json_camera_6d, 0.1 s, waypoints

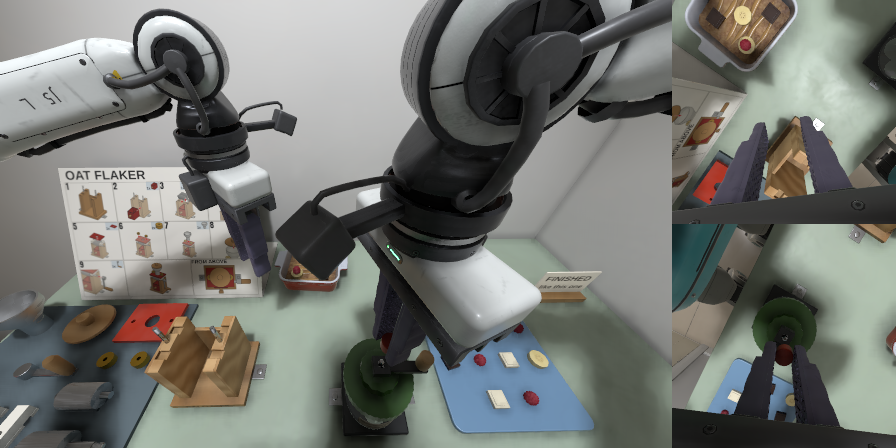R 62 133 255, 0 78 62, -37 -58 73, 19. L -132 56 360, 0 78 62, 71 44 -55, 36. Base. Camera 1318, 0 -79 -62
{"right": {"position": [0.062, 0.133, 0.255], "rotation": [-0.928, 0.231, -0.293, -0.373, -0.576, 0.727], "gripper": 0.019}, "left": {"position": [-0.132, 0.056, 0.360], "rotation": [0.702, -0.442, 0.558, 0.712, 0.438, -0.549], "gripper": 0.036}, "base": [0.000, 0.000, 0.000]}

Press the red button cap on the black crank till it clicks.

{"right": {"position": [0.062, 0.156, 0.274], "rotation": [-0.928, 0.232, -0.293, -0.374, -0.576, 0.727], "gripper": 0.000}, "left": {"position": [-0.131, 0.057, 0.361], "rotation": [0.711, -0.436, 0.552, 0.703, 0.444, -0.555], "gripper": 0.036}, "base": [0.000, 0.000, 0.000]}
